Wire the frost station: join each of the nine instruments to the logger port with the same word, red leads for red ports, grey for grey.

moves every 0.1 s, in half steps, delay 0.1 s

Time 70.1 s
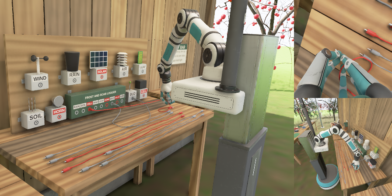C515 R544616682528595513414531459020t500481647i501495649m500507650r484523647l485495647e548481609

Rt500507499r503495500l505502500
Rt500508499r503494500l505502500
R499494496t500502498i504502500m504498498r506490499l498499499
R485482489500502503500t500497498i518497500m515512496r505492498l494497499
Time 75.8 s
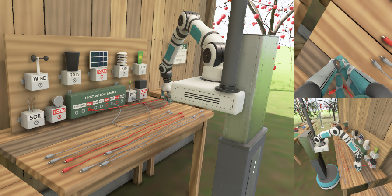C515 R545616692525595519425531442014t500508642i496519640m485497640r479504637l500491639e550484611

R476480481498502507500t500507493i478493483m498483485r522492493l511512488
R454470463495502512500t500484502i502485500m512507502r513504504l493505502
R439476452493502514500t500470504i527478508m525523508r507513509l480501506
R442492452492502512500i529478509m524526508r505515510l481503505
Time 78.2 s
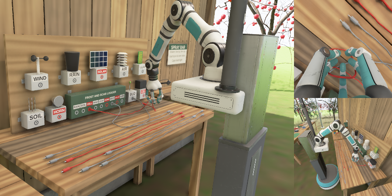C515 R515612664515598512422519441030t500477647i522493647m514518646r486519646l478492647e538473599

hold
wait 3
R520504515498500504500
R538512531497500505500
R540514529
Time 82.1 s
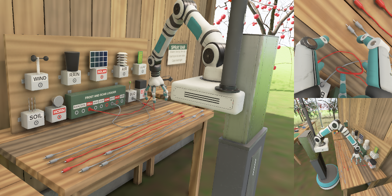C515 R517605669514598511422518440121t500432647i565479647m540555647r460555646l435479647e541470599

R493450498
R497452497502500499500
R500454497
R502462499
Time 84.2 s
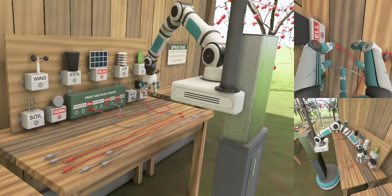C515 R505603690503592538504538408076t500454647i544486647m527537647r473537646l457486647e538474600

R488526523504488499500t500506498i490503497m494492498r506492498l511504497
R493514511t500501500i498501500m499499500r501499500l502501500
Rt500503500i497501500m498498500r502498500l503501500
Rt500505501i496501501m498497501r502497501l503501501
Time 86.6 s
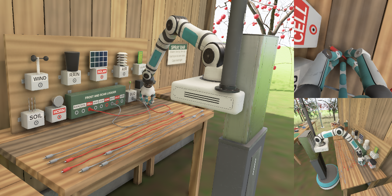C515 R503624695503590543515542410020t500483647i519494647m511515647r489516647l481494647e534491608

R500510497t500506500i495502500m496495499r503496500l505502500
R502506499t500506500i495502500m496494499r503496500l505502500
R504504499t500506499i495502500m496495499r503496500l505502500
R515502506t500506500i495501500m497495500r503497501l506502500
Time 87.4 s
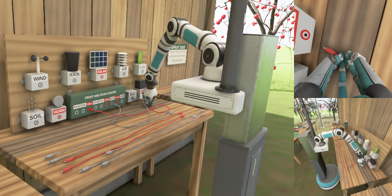C515 R508626697503590543515542411000t500492649i512496649m504505650r493507649l488496650e536493609

R538506515i488504496r507494498l512505496
R541508515i488504495m497497498l512505495
R540508514t500517492i478507489m489485492r512487491l521508489
R538508508t500528483i463512475m479472478r522475477l536514475
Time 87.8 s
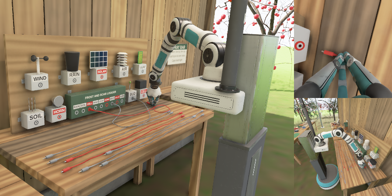C515 R515625701502590543515543411000t500492651i512496652m505506650r494505651l488495653e540493611

R535508505t500538473i450516457m472461461r529464460l549518457
R535506505t500540470i449517452m471460456r531462455l551519452
R537506503m471460455
R535506502
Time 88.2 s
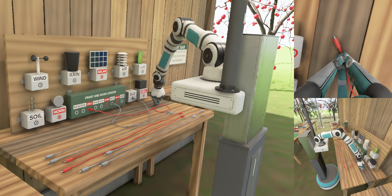C515 R522626702502590543514543411000t500495650i509497651m503504650r494503650l490494652e544492613

R535506502i450516453
R535506502l549520452
R534506500
R537506495
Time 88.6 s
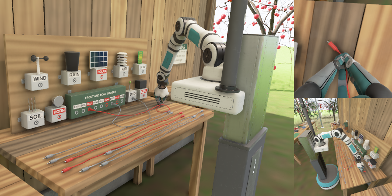C515 R528626703502590543515543411000t500495650i509497651m503504650r494503650l491494652e547492613

R539506488
R540506485
R538506484
R538506484
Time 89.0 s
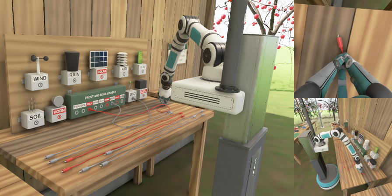C515 R535626702502590544515543411000t500495650i509497651m503504650r494503650l491494652e551489614

R536504483
R524500488
R512494493
R506478495
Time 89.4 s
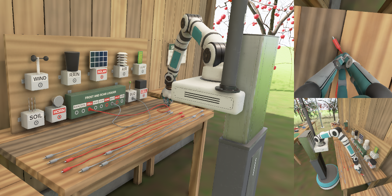C515 R541625699503590543514542411000t500495650i509498651m503505650r494503650l491495652e554487614

R506460495t500538471i451516454m472461456r531463456l549519453
R511448491t500526482i462512469m479471471r523473471l537515468
R516446484t500505492i491502490m497494491r507495489l509505489
R516456484t500484497i510496495m509511496r494512496l490499495
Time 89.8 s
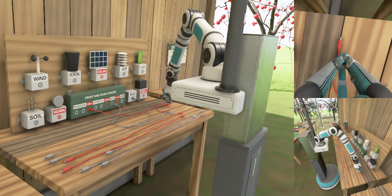C515 R543617698503590543515542411000t500495649i509498651m503506650r494504650l490495652e555481611

R515470487t500482499i512495495m512514498r493514497l488498495
R511484491t500484500m510512499r493513500
R506492495m506507500
Rm501502500r498503501l497499501
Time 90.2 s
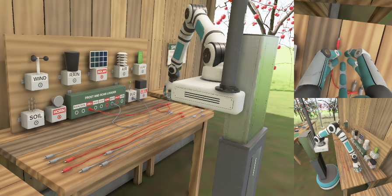C515 R545612696503590543515542411027t500478647i520493646m513517647r487517646l480493646e557475608

Rm500501500r500501500
hold
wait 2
R497502505496514501500
R493508514494530502500
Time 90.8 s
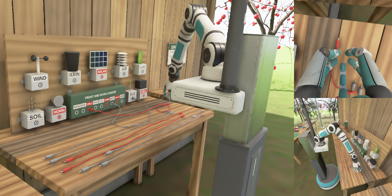C515 R545612696503590543513542410030t500477647i522493646m514519646r487518647l478493647e557475608

R490514516493534504500
R490512516493534504500
R490512516491534502500
R492512515491534502500
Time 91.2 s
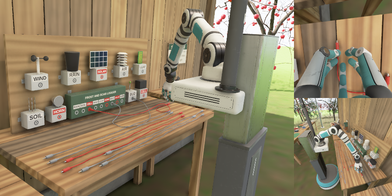C515 R543615700511593535489536407030t500477647i522493646m514519646r487518647l478493647e554481610

R492512515491534505500
R491510518491534505500
R491512518491534502500
R490512516491534502500
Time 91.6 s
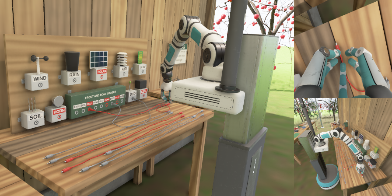C515 R542618704516596524464529411030t500477647i522493646m514519646r487518647l478493647e552489614

R492512515493534504500
R493512516493532504500
R501518514496520501500
R507522512
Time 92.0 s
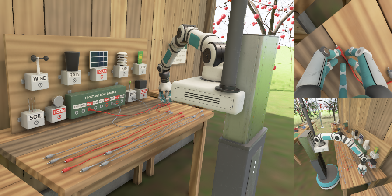C515 R540621707519597514443523421030t500477647i522493646m514519646r487518647l478493647e550501617

R507520505
R503514500
R502508499
R502506499
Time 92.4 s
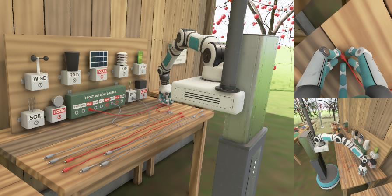C515 R541625709520597514442523422030t500477646i522493646m514519646r487518647l478493647e551506619

R503508500
R506506501t500499501
R507506502
R508508504500500500500t500499502i499500500m499499500r501499500l502501500
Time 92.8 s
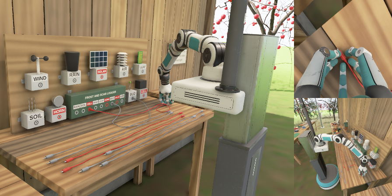C515 R541625710520597515442524422029t500479645i522493646m514519646r487518647l478493647e551507619

R509508505503500497500t500501501i496501500m497496500r503496500l506502500
R511506507505500496500t500499500
R509506505505500496500i496502500m497496500r502497500l506502499
R509506505505500496500i496502500m497497500r502497501l506502499
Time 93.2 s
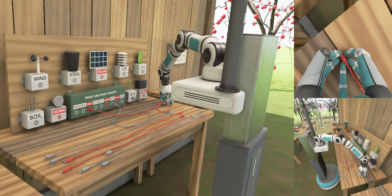C515 R543626712521596517443526423022t500478646i519494646m511515646r490514646l482494647e551509619

R509502505505498496500i496502500m498497500l505502499
R508500504505498496500i496501500m501502501r498502501l505501500
R507496502i495501500l504501500
R504492499i495501500l504501500
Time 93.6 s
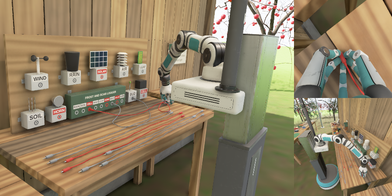C515 R544626713524595520444530423019t500477646i515495647m509513646r492512646l488496647e551509619

R502490499502500499500i499500499m500499500r500500501l502501499
R500488497t500512495i484505489m490486491r510486491l517505489
R500486497t500522487i470509475m481474477r519474477l531509474
R502482499t500527481i463512465m478470467r522470467l538511463
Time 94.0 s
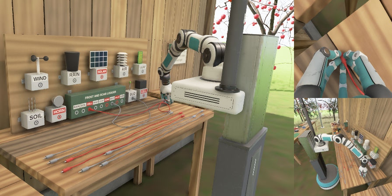C515 R544625713524595520444531423011t500483644i513497646m507510644r494509644l490497646e551507619

R502480499t500521486m482475474r518474472l537512463
R500476497t500520486i463510466m482476475r518476473
R499468496m482477475l535512465
R498462494i463509466
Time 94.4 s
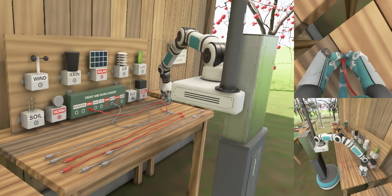C515 R544620713524595520444531423005t500485643i512498645m506507642r495506642l491497645e551504619

R499474496t500519487i464509467m481475473
hold
hold
hold
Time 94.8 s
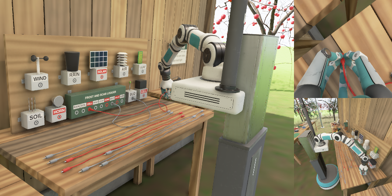C515 R544616713524595521444531423005t500485643i512498645m506507642r495506642l491497645e551501618

hold
R482478491508480501500
R466462487517458502500
R460464483521444503500
R465482482521438503500
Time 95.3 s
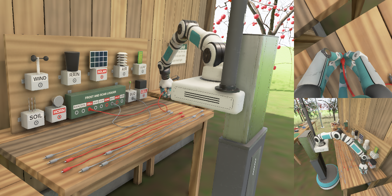C515 R540612712520593530456536418005t500485643i512498645m506507642r495506642l491497645e550493615

R468492483525436505500
R468498483526436510500t500518487i463508466m481475471
R468502483525440511500t500521485i464510467m481475473r518475473l536511465
R469504484524444514500
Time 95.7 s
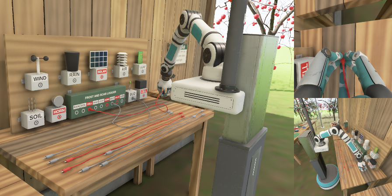C515 R532610709497586550496550414005t500485643i512498645m506507642r495506642l491497645e552482611

R471504487524448514500
R474506488523454515500
R475506492524456516500
R475508495525458518500
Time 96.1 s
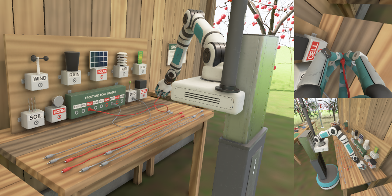C515 R524611707468575558522566428005t500485643i512498645m506507642r495506642l491497645e557482612

R476510499527460520500
R476510502528460521500
R477510504529462520500
R477512506531464521500
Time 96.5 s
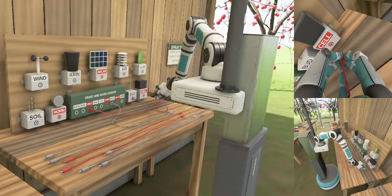C515 R518613707441557557531581451005t500485643i512498645m506507642r495506642l491497645e562491617

R471514511531468519500
R466518515528472515500
R469516516519482510500
R476512512508494504500
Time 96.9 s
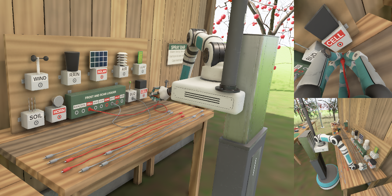C515 R510616709421536550529593478005t500485643i512498645m506507642r495506642l491497645e565508622

R485504507
hold
R500498500
hold
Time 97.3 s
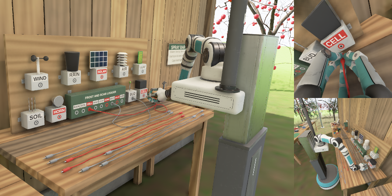C515 R507618711420533549528594482005t500485643i512498645m506507642r495506642l491497645e564513622

hold
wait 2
R497496500501500502500
R494496502503500503500
R493498504503500503500
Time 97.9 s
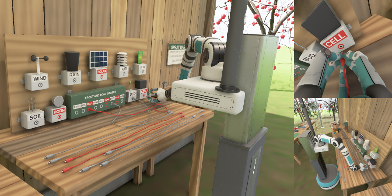C515 R507618712419533549528594483005t500485643i512498645m506507642r495506642l491497645e564514622

R493498504503502503500
R491498505503502503500
R490496503503502503500
R491496505503502503500
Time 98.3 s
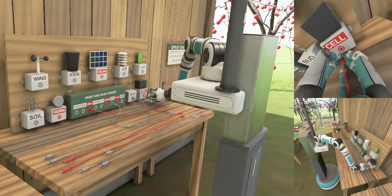C515 R505618713419530551525595484005t500485643i512498645m506507642r495506642l491497645e563516622

R491498505
R493498504
R493498504
R491498505
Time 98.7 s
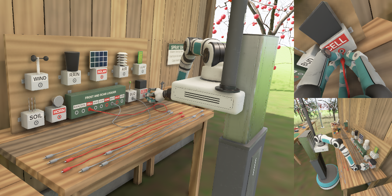C515 R503618715419529552524596485005t500485643i512498645m506507642r495506642l491497645e562518622

R491498505
R489494506
R486496509
R482496510
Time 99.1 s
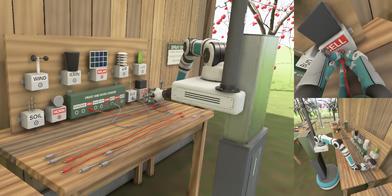C515 R502618715419529552524596484005t500486642i512498645m506507642r496506642l491497645e561519622

R479496512
R476496515
R471496519
R497500500
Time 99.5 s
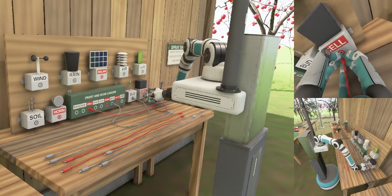C515 R502618716419529552524596484004t500486642i512498644m506507642r496507642l491498645e561519622

R497500497
hold
hold
hold
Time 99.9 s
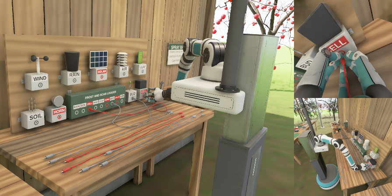C515 R502617716419528552524596485005t500486642i512498645m506507642r496507642l491498645e561519622

hold
R490498500497492497500
R488498505496486495500
R487502506501488502500
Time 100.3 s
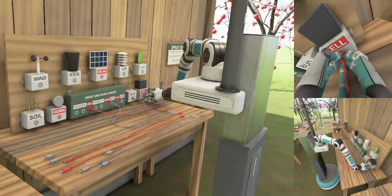C515 R502617716418529550524596485005t500486642i512498644m506507642r496507642l491498645e561519622

R487504503506496508500
R484504503508506509500
R480504501506512508500
R480500501501514502500
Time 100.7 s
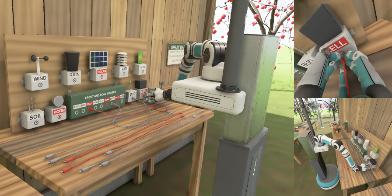C515 R501618717416524549521597488005t500486642i512498644m506507642r496507642l491498645e562523623

R478498502498514494500
R478496502493510488500
R479494507489502486500
R487494506490492488500
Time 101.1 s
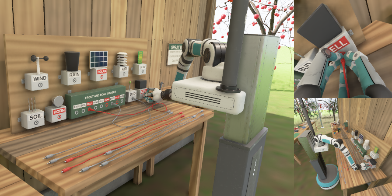C515 R500617717422526557522596485005t500486642i512498644m506507642r496507642l491498645e559519622

R489494506494486492500
R489498506501490502500
R488502505508496506500
R491502502508498506500
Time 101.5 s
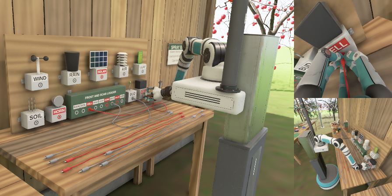C515 R500617717420532551527595482005t500487641i512499644m506508643r495507642l491498645e560518622

R494500499
hold
R493498498
hold
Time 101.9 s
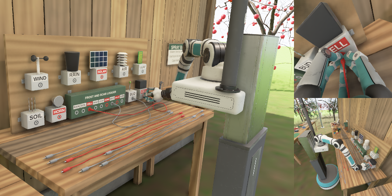C515 R500617717419528552524596486005t500486642i512499644m506508643r495507642l491498645e560520622

hold
R493498501
R490498503
R484498506
R481498508
R479498512
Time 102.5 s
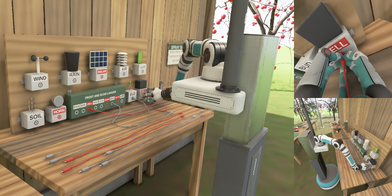C515 R500617717419528552524596485005t500486641i512499644m506508643r495507642l491498645e560520622

R476498515
R473498517
R470498520
R467498522
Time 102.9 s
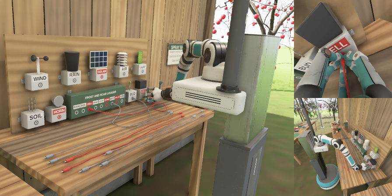C515 R500617717419528552524596485005t500487641i512499644m505508643r495507642l491498645e560521622

R497502503500500500500
R497502500t500518488i465508469l536509466
hold
R491500502
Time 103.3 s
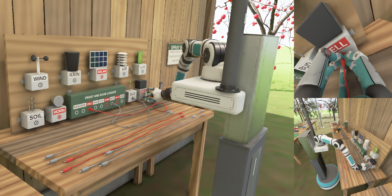C515 R500617717419527552523596485005t500487641i512499644m505508643r495507642l491498645e560520622

hold
hold
R491498502l536510466
R493498501499498498500t500515490i469507475m484478478r515478478l531509473
Rt500504499i486501491m494492493r505492493l513503490
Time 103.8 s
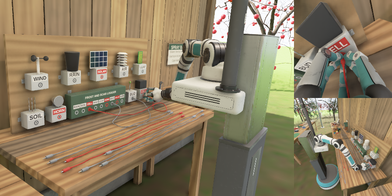C515 R500617717419527552523596485005t500487641i512499644m505508643r495507642l491498645e560520622

R494498499t500493504i505495501m505507502r494507503l493497500
R496498498t500491505i510494502m508510504r492511504l488495501
R499498496t500490505i511493503l488495502
R517494483t500491504i509495502l492497502
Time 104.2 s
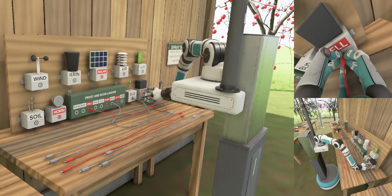C515 R499617717419528551524596485015t500483644i516496645m509513644r491512644l486496645e560520622

R535486471499502498500t500492504i503498501m502503501
R548476460487508497500t500498501
R552468457473516496500t500502499i499501500
R551456458462528495500i499501500
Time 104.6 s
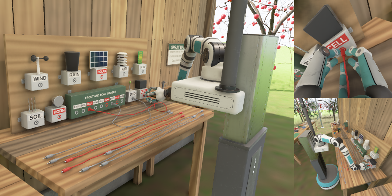C515 R506615712421531552524595481031t500474648i523492647m513518647r487518646l478493646e563512622

R548448458458536493500
R540446457457540492500
R533448455457542492500
R526454447460544492500
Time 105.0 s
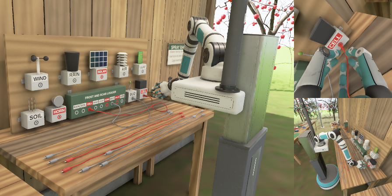C515 R517606703436550558519584448030t500477647i522493647m514519647r487518647l478493646e563487615

R520464437460546492500
R513474427460546492500
R506480422461546493500
R502488421461546493500
